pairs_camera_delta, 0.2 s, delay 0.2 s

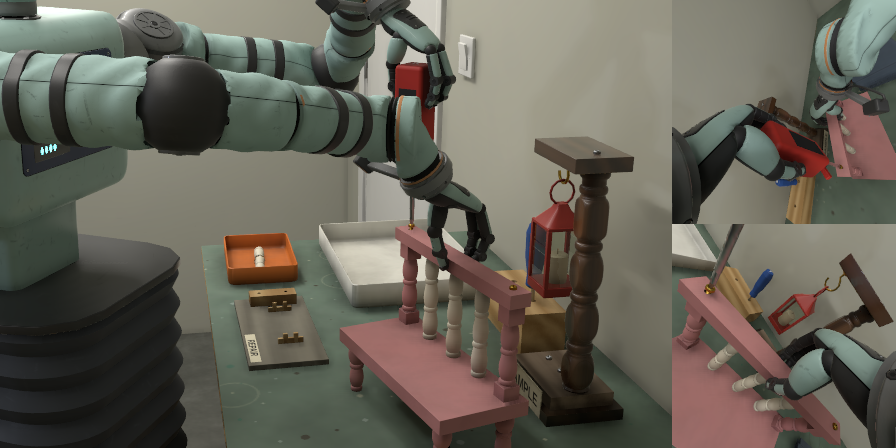R 152 44 1117, 2 96 27, 90 -14 41, 22, tips 13 22 104, 18 56 105, 3 56 105. L 106 -165 1163, 2 94 34, -83 -18 53, 36, tips 11 -11 104, 18 -60 105, 4 -60 104. Base. Camera 1415, 0 -96 -30

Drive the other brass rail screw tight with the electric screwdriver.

R: position x=+0 y=+4 z=+1 rotation rx=-0.1 ry=-0.1 rz=+0.3 grip=-15 thumb thumb_x=+3 thumb_y=+29 thumb_z=-11 index index_x=-1 index_y=-19 index_z=-7 middle middle_x=+1 middle_y=-11 middle_z=-5 | L: position x=+1 y=+10 z=+3 rotation rx=+0.1 ry=+0.0 rz=+0.4 grip=-15 thumb thumb_x=+3 thumb_y=-26 thumb_z=-6 index index_x=+0 index_y=+14 index_z=-4 middle middle_x=+0 middle_y=+9 middle_z=-2 | base forward=+0 left=+0 turn_left=+0.0
